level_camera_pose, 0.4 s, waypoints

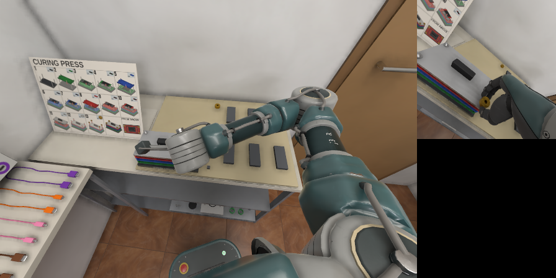R -55 462 278, -2 100 1, 4 -1 100, 22, tips 14 29 124, 24 65 125, 7 66 125, -10 41 57, -22 41 51. Base. Head -17 53. Camera 572, 0 80 59, 100 0 0
R486615319498600501504499600022t500500500i500500500m500500500r500500500l500500500 B500500500 E500500

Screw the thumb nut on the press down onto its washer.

R487615319499600500434499575026t501498500i500502500m500502500l501499501
